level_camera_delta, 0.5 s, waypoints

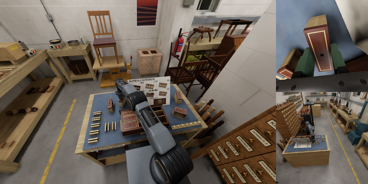R -160 688 624, 0 100 -1, 97 0 -24, 36. Base. Head -11 44. Camera 1562, 0 70 71, 100 0 0

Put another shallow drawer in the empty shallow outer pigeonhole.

R501385476500508500464 B500500500 E499500
